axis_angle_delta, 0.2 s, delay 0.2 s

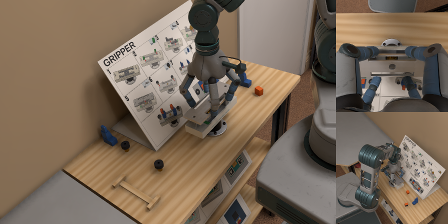R 417 30 111, 2 0 -100, 61 79 1, 82, tips 0 -50 157, 51 0 157, 0 51 158, -51 0 157. Base. Camera -123 581 722, 62 -46 -64, -68 -72 -14

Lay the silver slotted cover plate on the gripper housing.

position: -0.1 -0.1 -1.1; rotation: -0.29 0.96 0.00 0.7; gripper: 6.7; thumb: 0.0 1.9 -0.4; index: -3.0 0.0 -0.9; middle: 0.0 -3.1 -0.9; ring: 3.1 0.0 -0.9
base: 0.0 0.0 0.0
